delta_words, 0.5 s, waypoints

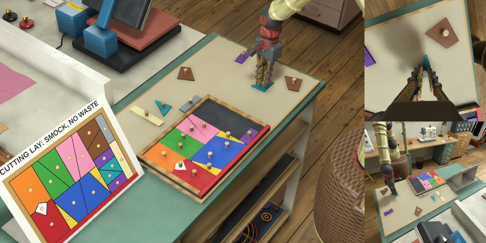R 296 1309 1577, 0 100 0, 60 0 -80, 14. Base. Camera 1354, 0 69 72, 100 1 0

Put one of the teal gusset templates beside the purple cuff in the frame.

R right 1 close 14 B500500500
